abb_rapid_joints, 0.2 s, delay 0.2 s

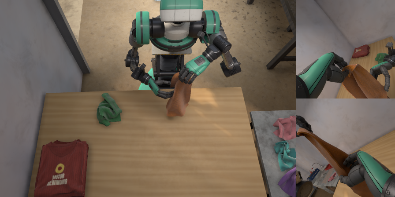R joints 12 13 0 136 66 -62 57, 435 -45 1102, 0 100 -9, 100 0 3, 35, tips 15 22 125, 21 72 125, 4 72 125, -13 73 122, -27 75 109. L joints 90 16 -27 99 72 -94 11, 473 -11 1292, 21 -31 -93, -51 77 -37, 0, tips 15 -46 121, 21 -61 126, 4 -59 126, -13 -53 122, -27 -55 109. Torso joints 239. Base. Camera 963 -194 2176, -40 1 -92, 2 100 0
T_ROB_R: MoveAbsJ [11.5,12.9,0.5,135.9,65.7,-62.0,57.1], vmax, fine, tool0;
T_ROB_R: g_MoveTo 35.2;
T_ROB_R: Set_thumb [14.8,21.7,124.6];
T_ROB_R: Set_index [20.9,71.7,125.4];
T_ROB_R: Set_middle [4.1,72.2,125.0];
T_ROB_R: Set_ring [-12.6,72.7,121.8];
T_ROB_R: Set_little [-27.3,74.7,109.4];
T_ROB_L: MoveAbsJ [90.4,16.1,-27.3,98.7,72.0,-93.9,10.7], vmax, fine, tool0;
T_ROB_L: g_MoveTo 0.0;
T_ROB_L: Set_thumb [15.5,-46.2,121.3];
T_ROB_L: Set_index [21.2,-61.3,126.0];
T_ROB_L: Set_middle [3.6,-59.2,125.7];
T_ROB_L: Set_ring [-12.8,-53.1,121.6];
T_ROB_L: Set_little [-27.3,-54.9,109.1];
Set_torso [238.5];
Set_base [0.0,0.0,0.0];

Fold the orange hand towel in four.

T_ROB_R: MoveAbsJ [11.0,13.0,0.6,136.8,65.5,-62.0,57.4], vmax, fine, tool0;
T_ROB_R: g_MoveTo 31.8;
T_ROB_R: Set_thumb [14.8,24.7,124.0];
T_ROB_R: Set_index [20.9,70.2,125.4];
T_ROB_R: Set_middle [4.1,71.2,125.0];
T_ROB_R: Set_ring [-12.6,68.7,121.8];
T_ROB_R: Set_little [-27.3,70.7,109.4];
T_ROB_L: MoveAbsJ [90.4,16.1,-27.3,98.7,72.0,-93.9,10.8], vmax, fine, tool0;
T_ROB_L: Set_thumb [19.4,-67.7,110.1];
T_ROB_L: Set_index [20.0,-41.9,118.7];
T_ROB_L: Set_middle [4.6,-49.1,121.4];
T_ROB_L: Set_ring [-12.8,-53.0,121.6];
T_ROB_L: Set_little [-27.2,-54.9,109.1];
Set_base [0.0,-0.2,0.0];
